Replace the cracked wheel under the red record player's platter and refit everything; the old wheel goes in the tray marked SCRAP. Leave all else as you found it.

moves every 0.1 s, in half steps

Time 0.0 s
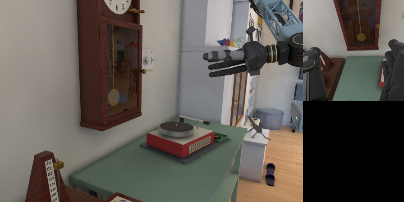C511 R555503460406516530533522592152t500408676i530590678m500590678r470590678e629429536

hold
Rt500498499i500503499m500503499r500503499
Rt500490494i500510495m500510495r500510495
Rt500480487i500520488m500520488r500520488
Rt500475482i500519488m500519488r500519488
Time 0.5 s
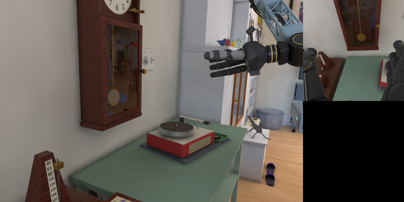C511 R555503460406516530533522592152t500396669i530603671m500603671r470603671e629429536

Rt500480484i500519487m500519487r500519487
Ri500512491m500512491r500512491
hold
hold
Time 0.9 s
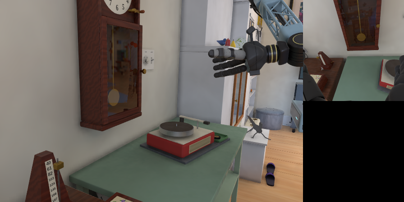C511 R555503460406516530533522592152t500381656i530618661m500618661r470618661e629429536

R501500502t500499499
R502498508
R502494517497500499500
R504488534490502498500
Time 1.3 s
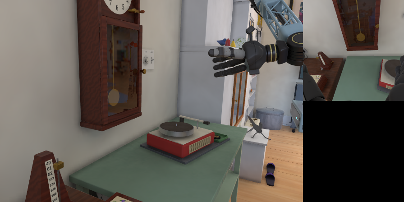C511 R556502462406517530533523591152t500381656i530618660m500618660r470618660e631428537

R503486550481506498500
R502486557470510498500e559470546
R502486557461512498500e588452532
R504486556451516496500e587458534
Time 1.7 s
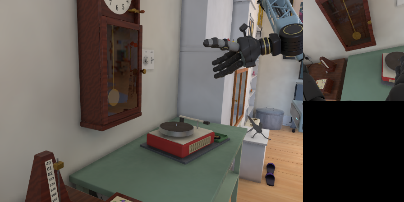C511 R556499473409525532540543581152t500381656i530618660m500618660r470618660e642422546

R502492562442524496500e554488562
R497500569435530495500
R495506570431534497500
R496510572431538497500
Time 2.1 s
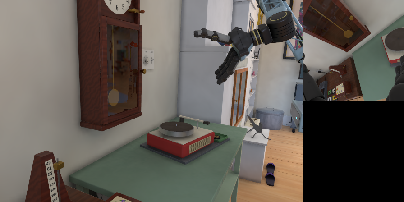C511 R556500487417544534555572542152t500381656i530618660m500618660r470618660e650424561

R492518569432544499500
R489524566434548498500
R487532563438550498500
R486536561441554499500
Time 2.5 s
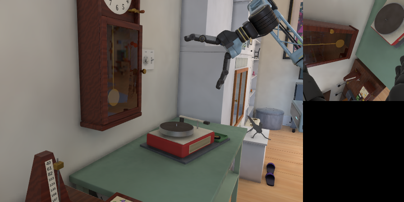C511 R554506501430561536561578485152t500381656i530619660m500618660r470618660e648433577

R484542557444556499500e481544546
R483546551445558499500e476546541
R484550548448560499500e476544537
R484550544450562499500e478542531
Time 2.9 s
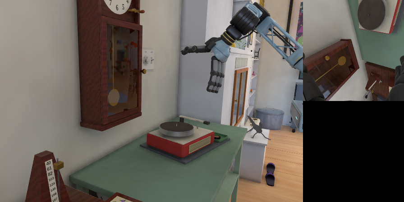C511 R551516511445576535543562434152t500381656i530619660m500618660r470618660e644442586

R484552539454562499500e480542531
R483552538456560498500
R483550533459556498500
R486546530462554497500
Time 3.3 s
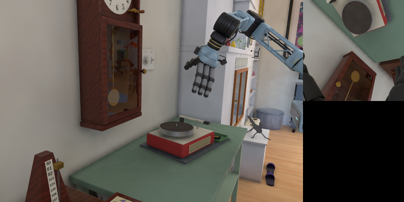C511 R548527518460587530508536407152t500381656i530619660m500618660r470618660e640450592

R487542527467552497500
R488540524470548498500e489536523
R489534522474542497500e491534522
R490532521478538496500e492530520
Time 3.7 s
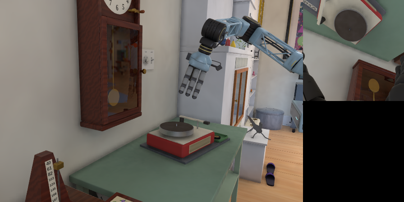C511 R546535523471593523476516404152t500381656i530619660m500618660r470618660e638457597

R490530516480536497500e492524515
R492528515483534497500e493522513
R492524515485530497500e496514509
R495522512487524496500e509476487
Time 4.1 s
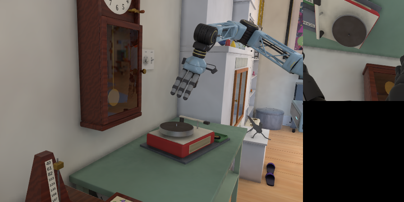C511 R544540526478596517455505411152t500381656i530619660m500619660r470618660e637462600

R494522510488522495500e525428456
R495522512488524495500e530406435
R492524515487526493500e522420437
R491530522487526491500e506456459
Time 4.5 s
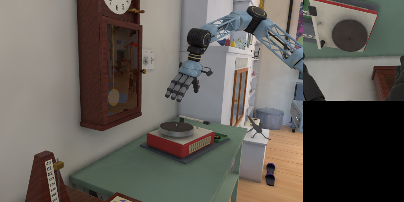C511 R543546529485598512440501420152t500381656i530619660m500618660r470618660e641446589

R489540523485522488500e491488478
R487550527485516483500e478508489
R485558528485510483500e469530505
R485566528488506486500
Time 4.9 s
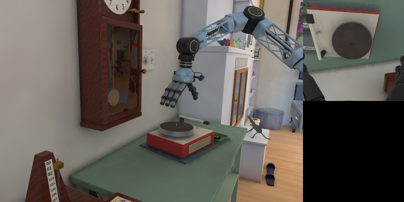C511 R540556534497600503431500427152t500381656i530619660m500619660r470618660e637447586

R488570529491502491500t500502502i500497501m500497501r500497501
R490566521495500496500t500505505i500494503m500494503r500494503
R496554513i500494503m500494503r500494503
R496538506t500506505i500494503m500494503r500494503
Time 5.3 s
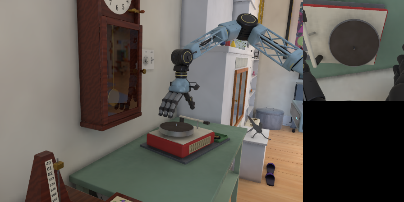C511 R538569538500600500431500428152t500384660i530613663m500613663r470613663e632456590

R500524504i500498501m500498501r500498501
R501510502t500502501
Rt500502501
Rt500508505i500496502m500496502r500496502
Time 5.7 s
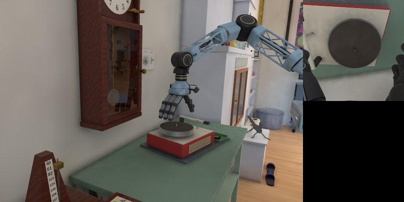C511 R538571538500600500431500428152t500388662i530611664m500611664r470611664e631457590

Rt500514508i500493504m500493504r500493504
Rt500517509i500491505m500491505r500491505
R496510502t500513507
R493524504496500502500t500507504
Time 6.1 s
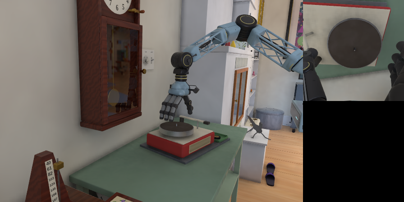C511 R538572539500600500431500428152t500404671i530602669m500602669r470602669e631457591

R489540505495500503500t500486493i500506497m500506497r500506497e491530518
R490552507496500505500i500507497m500507497r500507497e488538520
R489558505
R493556504
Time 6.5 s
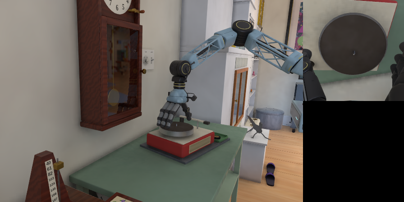C511 R535583540498600497431497428152t500390665i530609666m500609666r470609666e628464594

R496544502
R500534500
R500518500498500501500
R500506500
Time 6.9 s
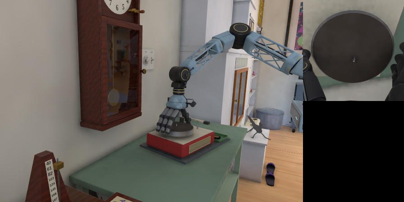C511 R535589540498600497431496428152t500389664i530609666m500609666r470609666e626468594

hold
Rt500502501i500499501m500499501r500499501
Rt500505504i500495504m500495504r500495504
Rt500505504
Ri500494504m500494504r500494504
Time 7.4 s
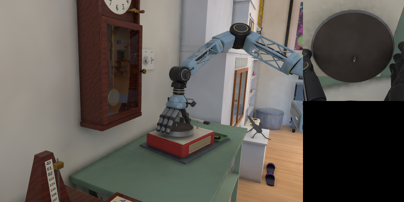C511 R535589540497600497431496428152t500392666i530606669m500606669r470606669e626468594

Rt500506504i500494504m500494504r500494504
Rt500506504i500495504m500495504r500495504
Rt500506504i500495503m500495503r500495503
Rt500500499i500495504m500500499r500495504
